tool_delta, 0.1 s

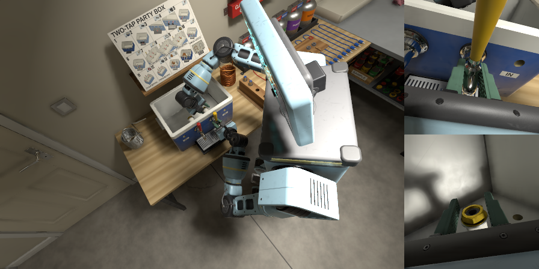R -133 932 670, 41 87 27, 74 -49 47, 42. L -66 916 558, -53 36 77, 83 2 56, 23. Base. Camera 1079, -14 87 46, 99 16 0

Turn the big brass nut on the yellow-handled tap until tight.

R501497500525501499500 L500500500500500500477 B500500500
